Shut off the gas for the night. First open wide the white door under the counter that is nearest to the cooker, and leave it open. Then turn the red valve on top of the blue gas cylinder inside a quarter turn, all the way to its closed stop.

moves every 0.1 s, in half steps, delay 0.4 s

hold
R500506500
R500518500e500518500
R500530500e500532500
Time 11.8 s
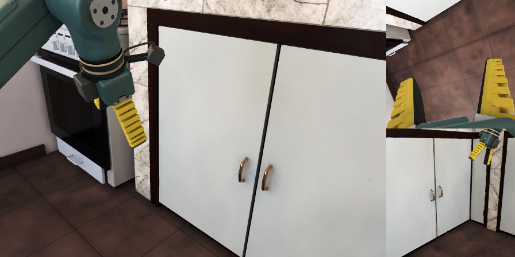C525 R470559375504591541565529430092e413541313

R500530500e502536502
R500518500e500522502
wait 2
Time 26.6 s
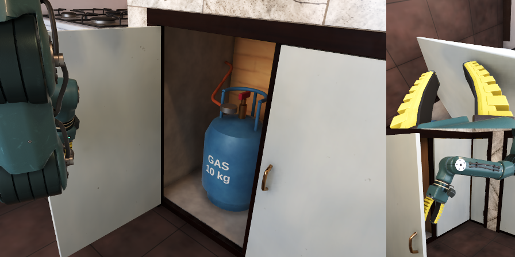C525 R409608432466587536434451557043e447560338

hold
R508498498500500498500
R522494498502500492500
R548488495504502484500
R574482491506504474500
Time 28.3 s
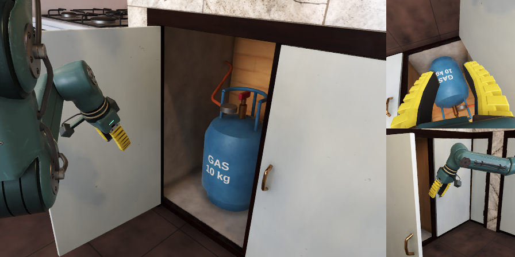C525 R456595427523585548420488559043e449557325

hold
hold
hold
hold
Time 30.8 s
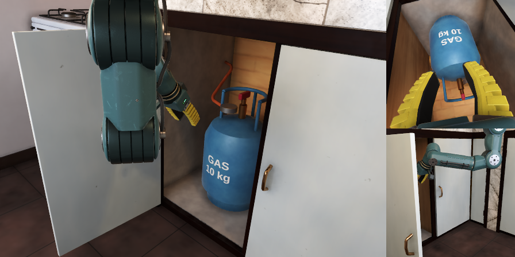C525 R501591460538578550420500560043e478556358

hold
R510504508
R522506520502500500500
R539504541506502498500
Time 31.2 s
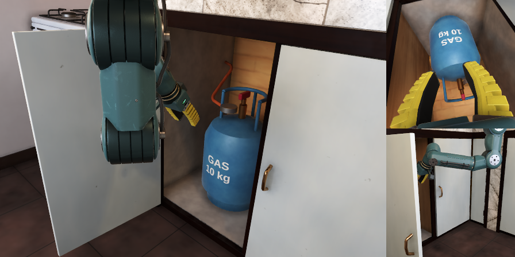C525 R501591460538578550420500560043e478556358

R555502553508504498500
R567502563508504498500
R575502569508504498500
R577502571510504498500
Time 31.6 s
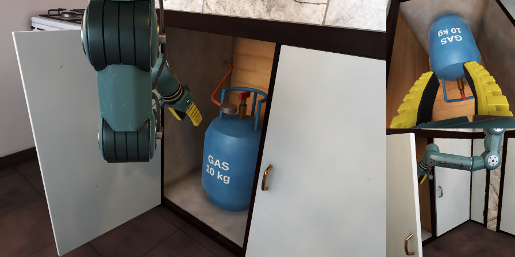C525 R504592463538577551420499560043e477557360

R575502571510504498460
R573502567510502498460
R571502567508502498460
R567502563508504498467
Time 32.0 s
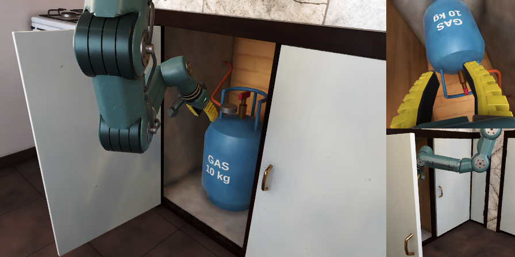C525 R518593477540574554422496562043e473560373

R563502561506504498500
R561504557506502498500
R561502557506502500500
R557502555506502500500
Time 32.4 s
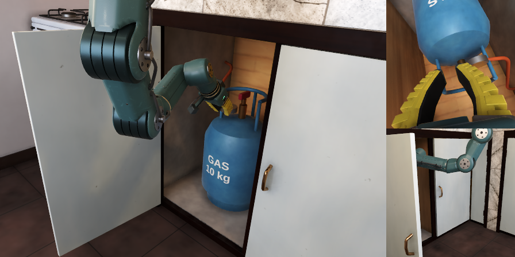C525 R534593491542570558423493563014e476560389

R551500551
R535502535504502500500
R524502520
R510504508
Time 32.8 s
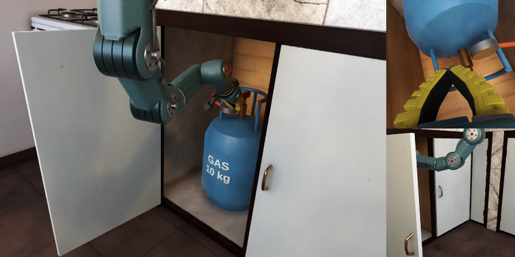C525 R547594504543567560424491565000e482558404

hold
hold
hold
hold
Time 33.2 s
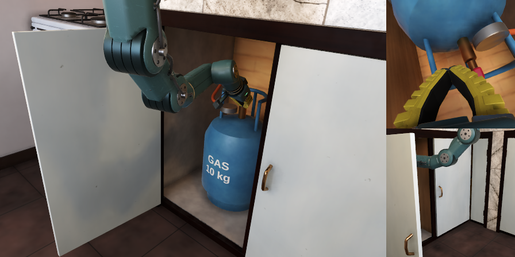C525 R555594510544566561425489565000e487554413

R500498500
R500496500
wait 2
R498500500
hold
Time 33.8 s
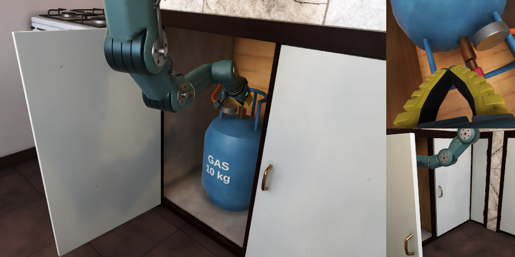C525 R555594511544566561425489565000e488554413

R500500502
R506502512
R512504522
R517504534
R521506540
R515504538
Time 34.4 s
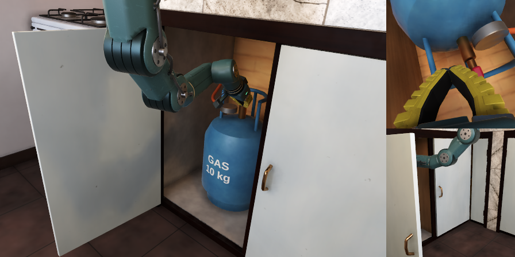C525 R555594511544566561425489565000e488554413

R508500530
R494500522
R484500518
R480500518
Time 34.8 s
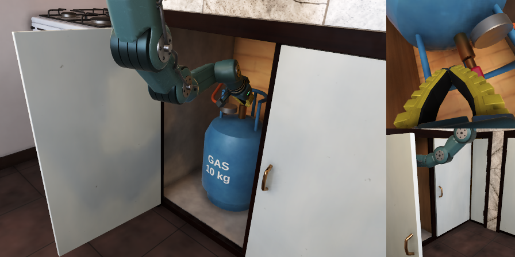C525 R558595517544566561425489565000e491550420

R476500522
R472498526
R470498528
R471498532
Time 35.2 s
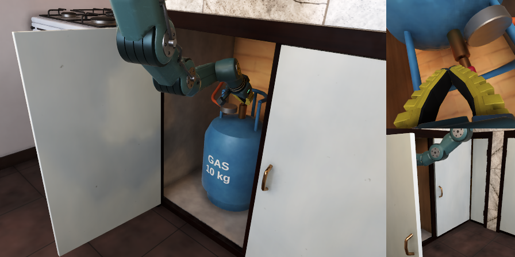C525 R558595522544566561425490565000e492548425

R469498534
R469500536
R471500536
R477498536
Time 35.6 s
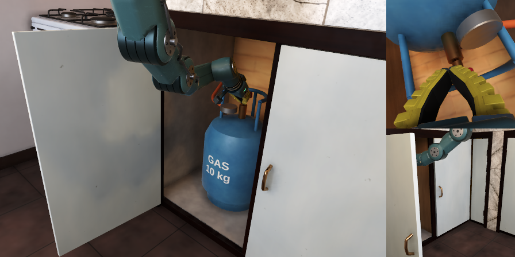C525 R555595525544566561425490566000e491547427

R489494534
R500494528
R504494524
R506494522
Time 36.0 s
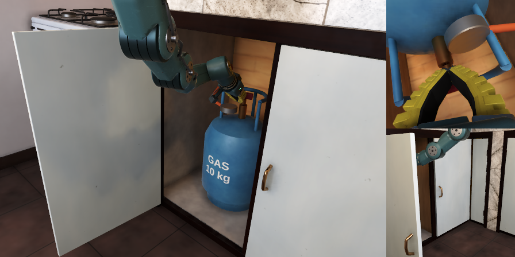C525 R551596529544566561425490566000e490545430

R508494522
R510494522
hold
R510494522
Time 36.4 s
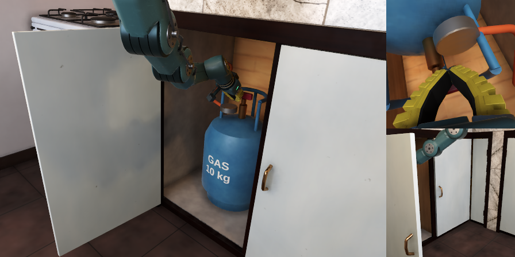C525 R550596533544566561425490565000e491542434

hold
hold
R504492512
R496490500
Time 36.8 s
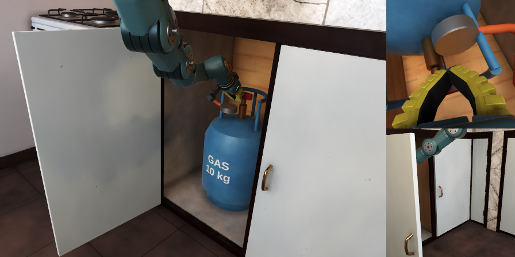C525 R550596533544566561425490566000e491541436

R480490478
R463488451500498498540
R447498423496498500540
R445494415494498500540
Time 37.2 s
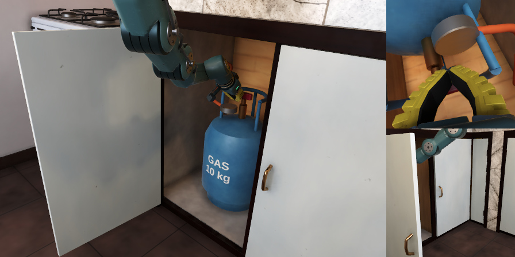C525 R550596533544566561425490566000e490543434

R445488417490496500540
R443486417488494500540
R441488413488494500540
R441490411488494500540
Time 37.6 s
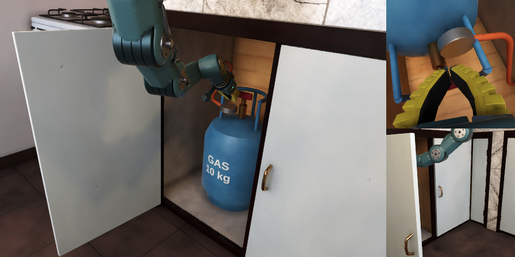C525 R542594522543567561424490565014e483553418

R443490415488494500530
R449490423488496500500
R463492443490498500500
R477494464494498502500
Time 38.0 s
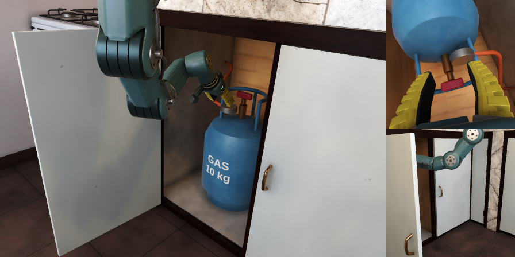C525 R531591506542570558422495563062e479557405

R488498482
hold
hold
hold
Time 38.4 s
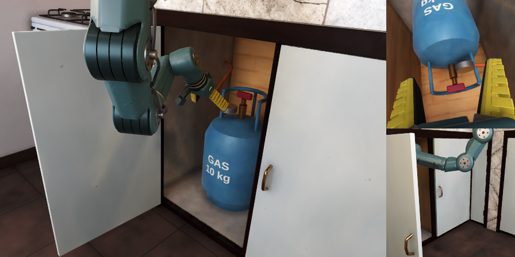C525 R520589491540574553420500560092e475559390

hold
hold
hold
hold
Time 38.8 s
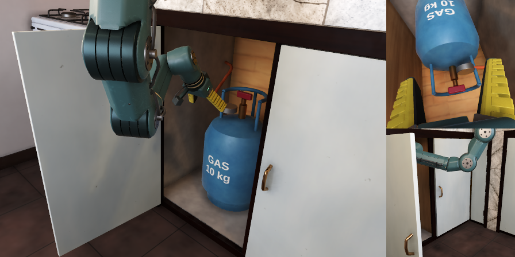C525 R519589489539575553420499560092e475559388

hold
hold
hold
hold
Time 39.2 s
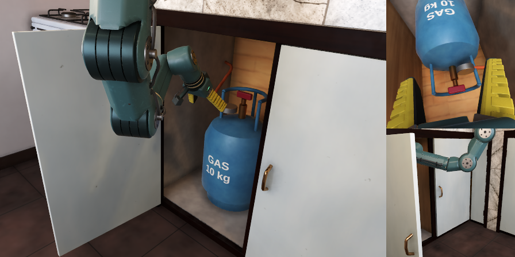C525 R519589489539575553420499560092e475559388

hold
hold
hold
hold
